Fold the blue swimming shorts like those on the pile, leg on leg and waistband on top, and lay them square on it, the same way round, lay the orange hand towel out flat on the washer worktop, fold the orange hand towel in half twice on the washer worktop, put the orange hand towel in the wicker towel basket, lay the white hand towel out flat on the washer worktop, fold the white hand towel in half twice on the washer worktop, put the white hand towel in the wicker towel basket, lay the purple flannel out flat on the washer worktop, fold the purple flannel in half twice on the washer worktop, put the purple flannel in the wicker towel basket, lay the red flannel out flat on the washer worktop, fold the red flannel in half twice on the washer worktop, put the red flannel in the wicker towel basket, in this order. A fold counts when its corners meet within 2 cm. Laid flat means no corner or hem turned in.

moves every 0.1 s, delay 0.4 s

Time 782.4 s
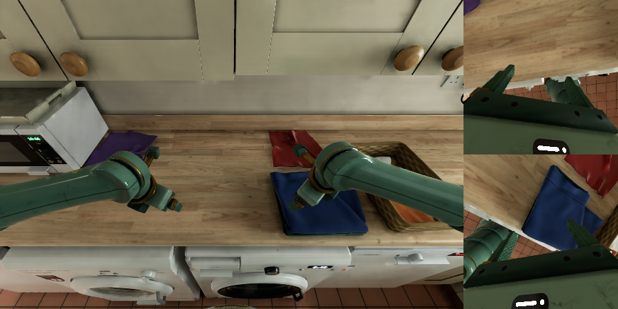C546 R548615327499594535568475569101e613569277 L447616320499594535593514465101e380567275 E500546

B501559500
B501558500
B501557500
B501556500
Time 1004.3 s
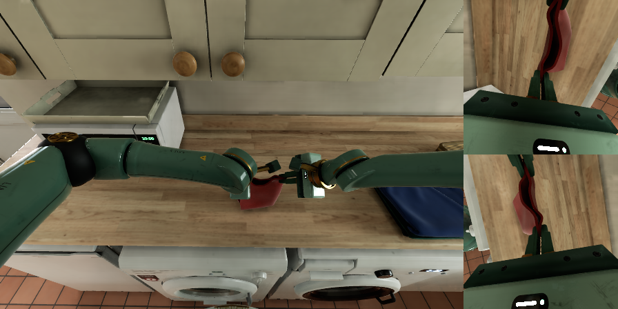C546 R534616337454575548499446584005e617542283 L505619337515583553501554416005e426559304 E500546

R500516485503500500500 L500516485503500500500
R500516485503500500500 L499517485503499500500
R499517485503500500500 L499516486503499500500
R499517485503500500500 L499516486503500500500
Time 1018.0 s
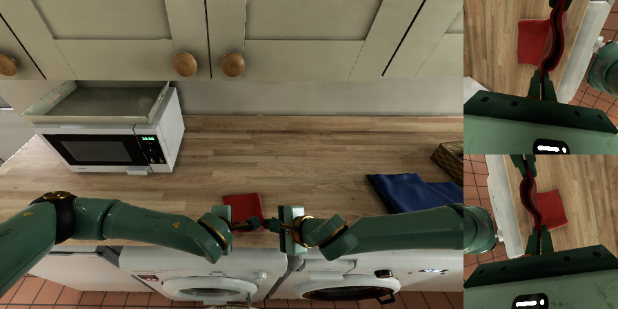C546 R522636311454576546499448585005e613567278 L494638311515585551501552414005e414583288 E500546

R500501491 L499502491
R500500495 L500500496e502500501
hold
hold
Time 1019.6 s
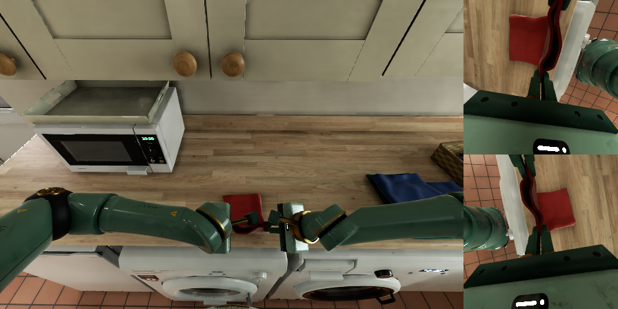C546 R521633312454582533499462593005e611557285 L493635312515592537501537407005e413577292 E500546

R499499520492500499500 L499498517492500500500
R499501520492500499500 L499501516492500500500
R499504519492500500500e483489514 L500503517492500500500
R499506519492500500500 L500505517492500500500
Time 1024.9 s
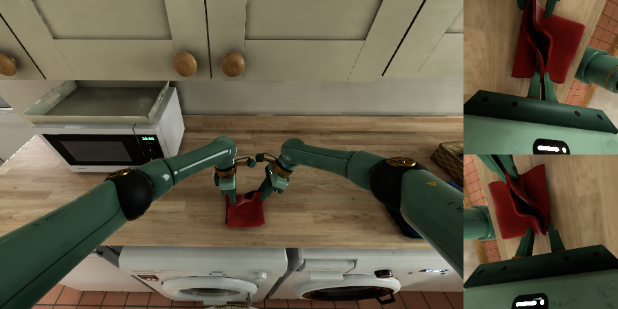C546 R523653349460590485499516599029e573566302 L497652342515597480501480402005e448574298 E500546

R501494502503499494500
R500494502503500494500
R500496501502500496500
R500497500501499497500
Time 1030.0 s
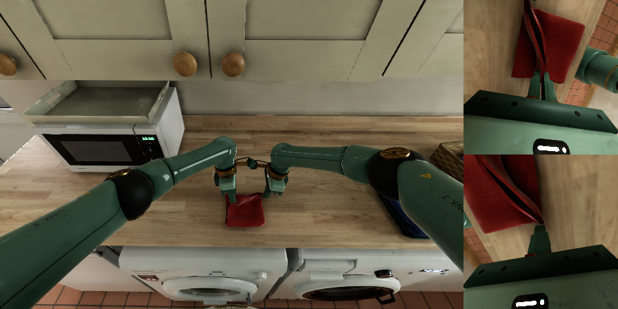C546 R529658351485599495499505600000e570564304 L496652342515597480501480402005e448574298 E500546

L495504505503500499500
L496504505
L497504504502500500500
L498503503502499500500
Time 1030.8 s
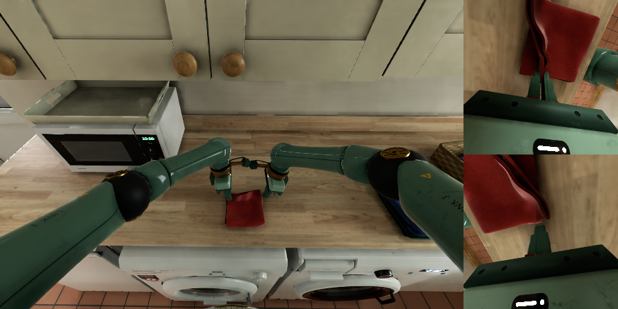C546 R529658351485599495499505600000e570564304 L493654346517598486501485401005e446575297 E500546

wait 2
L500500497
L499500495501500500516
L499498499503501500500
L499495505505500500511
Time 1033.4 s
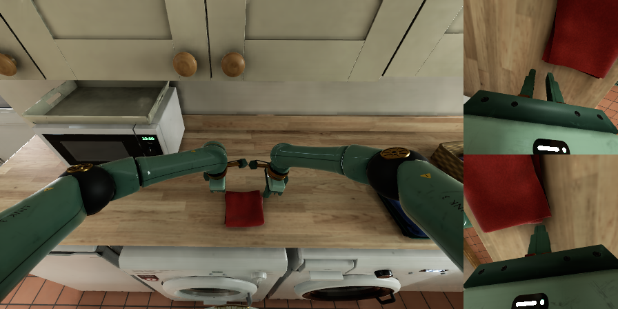C546 R529658351485599495499505600000e570564304 L484648354504597525501525403022e427573298 E500546

L500499500500500500497
L500499500
hold
hold
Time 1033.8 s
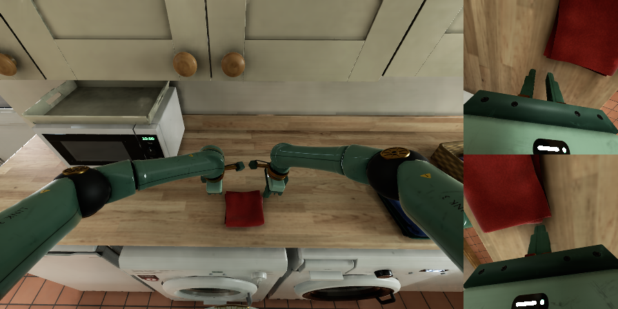C546 R529658351485599495499505600000e570564304 L482650354503596528501528404022e426573298 E500546

R501500499501500501500 L501503500500500501496
R501500499502500502500 L501507500500500501490
R502501499502500504500 L501510500500500501500
R502501499502500505500 L501511501500500501492
R502502499502500506500 L502513501500500501500
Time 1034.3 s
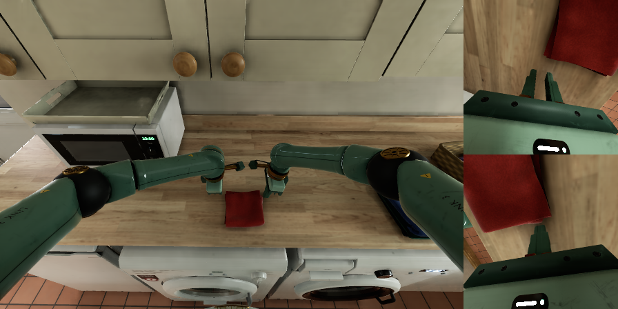C546 R529658351484599495499505600000e571564304 L482650354503596528501528404015e427573298 E500546

R502502499503500506500 L502513501500499501500
R501503498503500506500 L502512501
R501503498502500506500 L502512500499500501500
R501503499501500506500 L502511500
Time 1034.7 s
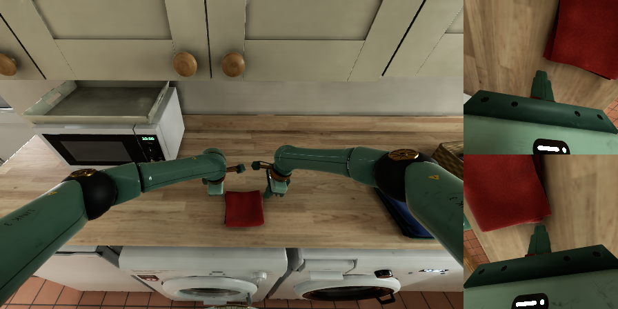C546 R530659351480598498499502600000e574564303 L483654355501596527501527404000e429575298 E500546

R501503499501500505500 L501509501498500500500
R500503499501500504500 L501507501
R500502500501500503500 L501505500
hold
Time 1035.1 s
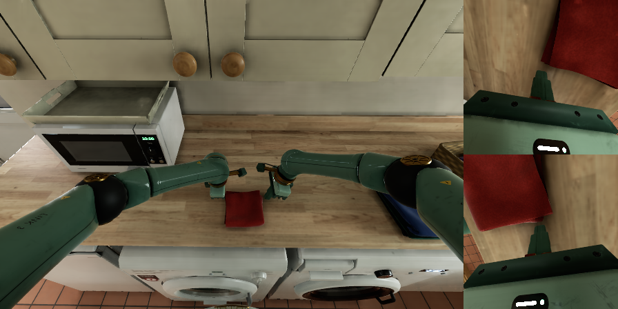C546 R530660351470595501499498600000e580567300 L484660355500597526501526403000e436578296 E500546

hold
hold
L500500500
L500501500
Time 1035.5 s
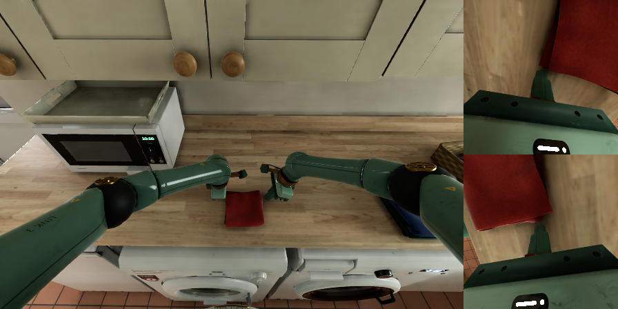C546 R531661350465594502499497600000e581569299 L484663356500597525501525403000e438578296 E500546

L501502499
L501502499
L500502499
L500502500
L500502500
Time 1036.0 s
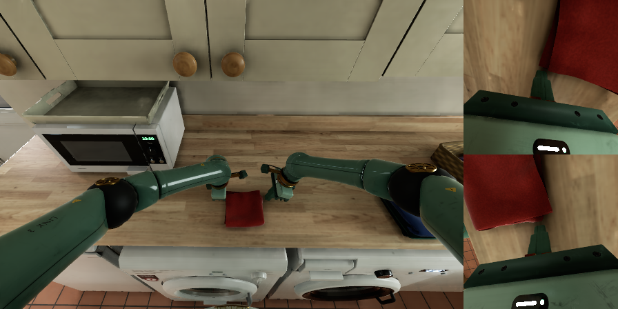C546 R531661350465594503499497600000e581569299 L484663356500597525501525403000e439579296 E500546

L500502500
L500500500
hold
hold
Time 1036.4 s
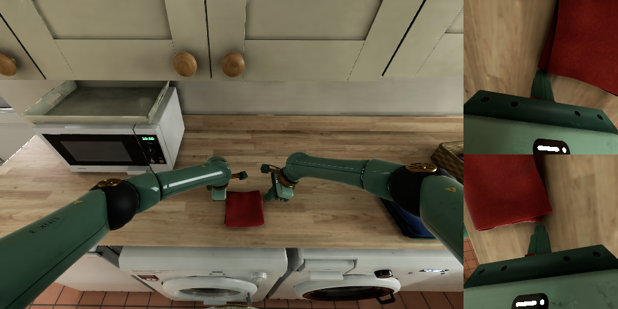C546 R531661350465594503499497600000e581569299 L485664356500597525501525403000e440579295 E500546

hold
hold
hold
R500500500 L499500499
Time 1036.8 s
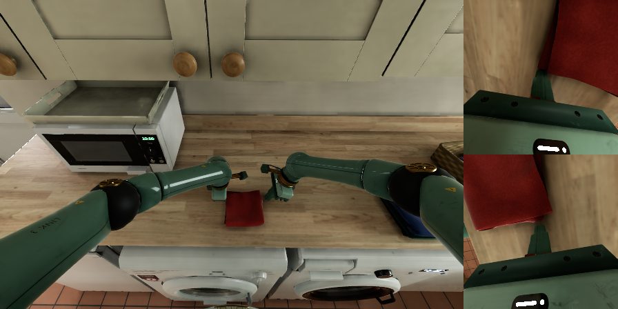C546 R531661350465594503499497600000e581569299 L485664356500597525501525403000e440579295 E500546

R500501500
R500502499
R500502499
R500502500
R500502500
R500502499
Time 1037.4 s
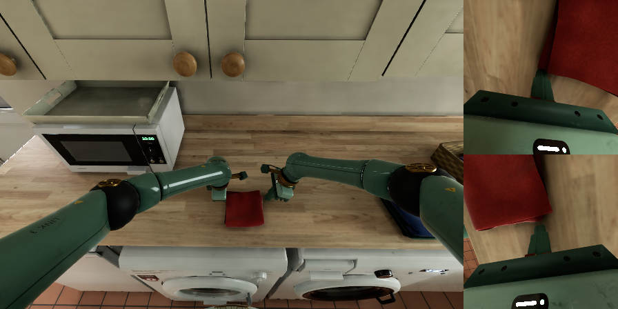C546 R531662350465594502499497600000e581569299 L485664356500597525501525403000e439579295 E500546

R500502499
R500503499
R500499500
hold
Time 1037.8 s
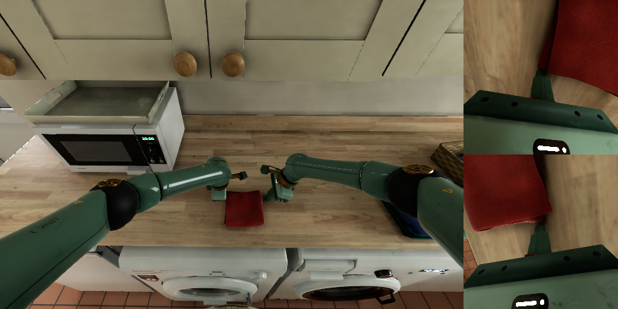C546 R531663350465594503499497600000e580570298 L485664356500597525501525403000e439579295 E500546

R500500500
hold
hold
hold
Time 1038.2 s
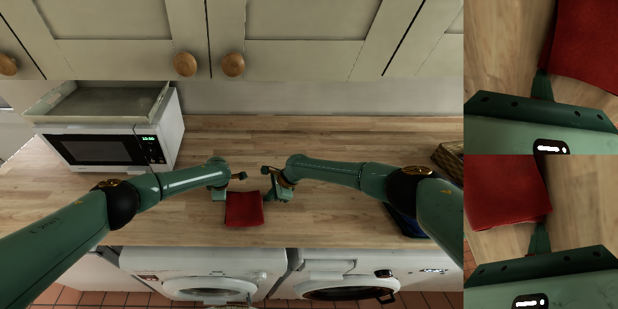C546 R531663351465594503499497600000e580570299 L485664356500597525501525403000e439579295 E500546

R498499500 L501499500
R497499500 L503499501
R496499499 L504500501
R496500499 L503500500
R496500500 L503499499
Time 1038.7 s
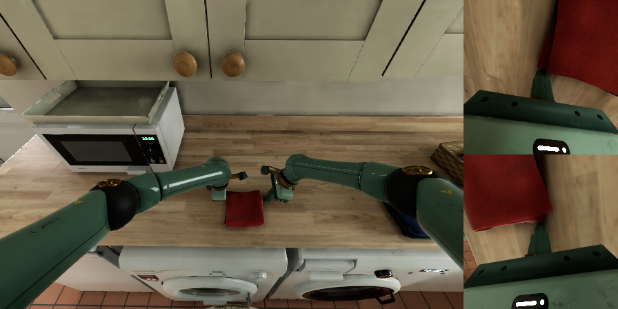C546 R531663350465594503499497600000e580570298 L484664356500597525501525403000e439579295 E500546

R496500500
R495499500
R495499499
R495500499
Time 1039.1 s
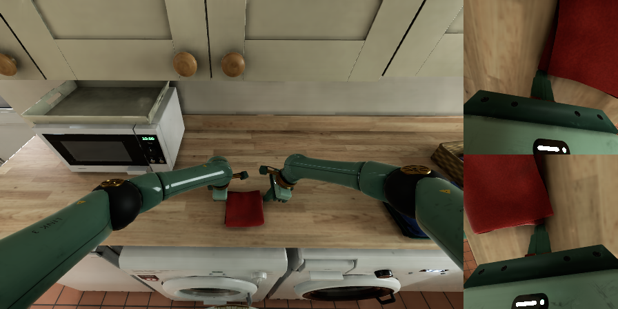C546 R529663350465594503499497600000e579571299 L486664356500597525501525403000e441579295 E500546

R496500500
R497499500
R497499500
R497500499
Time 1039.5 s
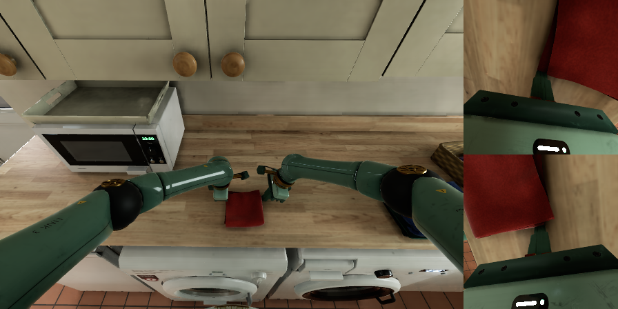C546 R527663350465594503499497600000e578571299 L486664356500597525501525403000e441579295 E500546

R498500499
hold
hold
R499499500500499501500
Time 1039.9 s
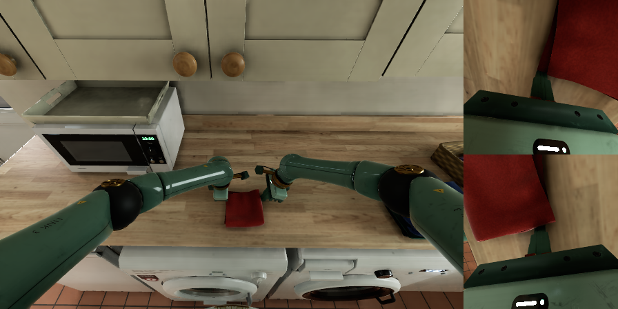C546 R526663350465594503499497600000e577571299 L486664356500597525501525403000e441579295 E500546

R498499500500499503500
R498500499500500505500
R498499499500501506500
R498499500500500506500
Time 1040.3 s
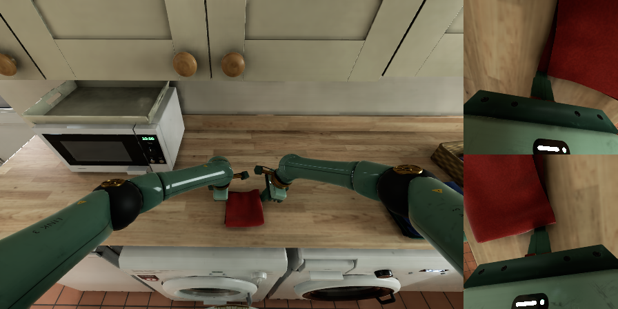C546 R525663350465594502499497600000e577571299 L486664356500597525501525403000e441579295 E500546

R498500500500500506500
R497500499500500505500
R497499499500500505500
R497500499500500505500
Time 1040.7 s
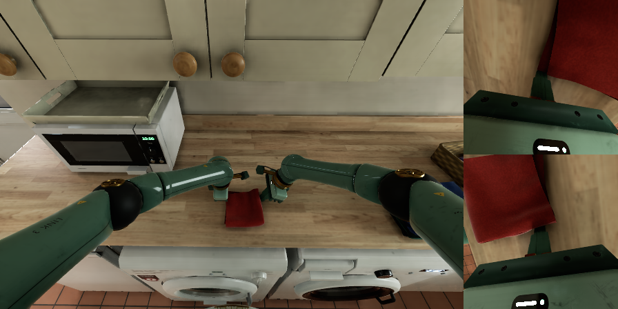C546 R524662350458591502499497600000e578573298 L486664356500597525501525403000e441579295 E500546

R498500499500500505500
R498500499
R498500499500500502500
L500500500
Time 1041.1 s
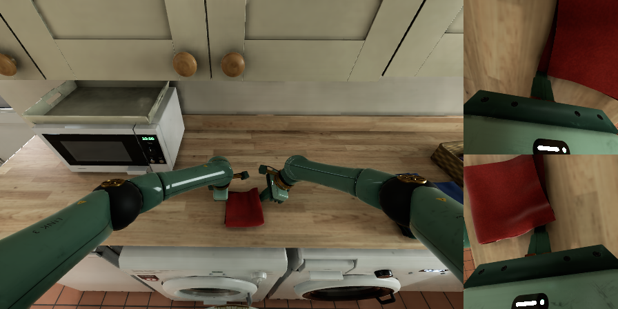C546 R523662350451587502499497600000e579576296 L486664356500597525501525403000e441579295 E500546

R499500500
hold
hold
R507499500500500497500 L496495499
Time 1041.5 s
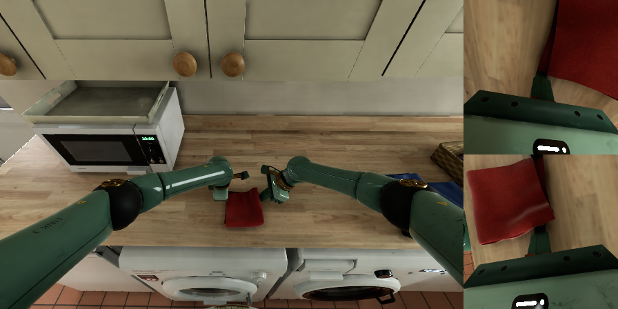C546 R523662350448585502499497600000e579577295 L486664356500597525501525403000e441579295 E500546

R514498500500500494500 L492489498501500500510
R517496500501500493500 L489483496503500499507
R515495499500500493500 L486480492505501498500
R512494499500500493500 L484479489506501497506
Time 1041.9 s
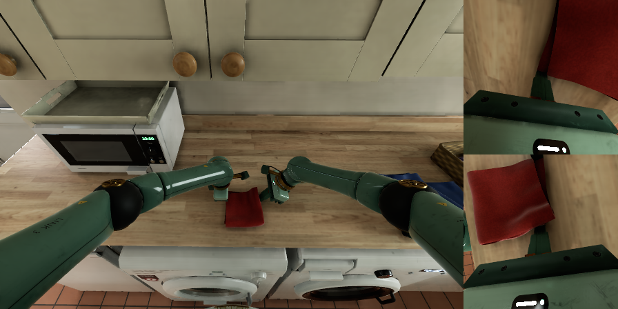C546 R524662350449586502499497600000e579576295 L485664356500597525501525403000e440579295 E500546

R509494499500499494510e504486506 L483480488506501497510
R505492500500496494508e500486507 L483483486505501497500
R502490499500493494511 L483486484504501497504
R500488498501491494500 L482487482504501498500
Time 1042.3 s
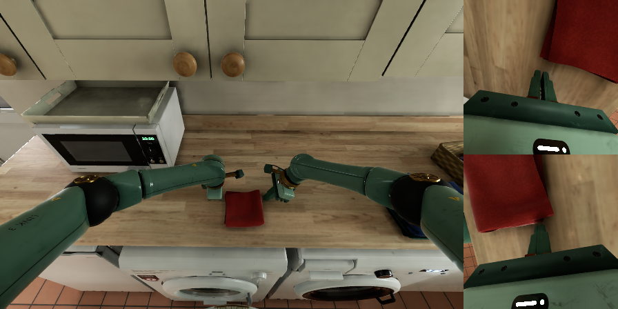C546 R530661350458591502499497600000e583572297 L480656353502595531501531405010e424577296 E500546

R499486497501490494505 L481487481504501498505
R499484497500490494500 L481488480504501498500
R498484497500490495506 L481489479505501498504
R498486496500489495500 L483491479505501499500
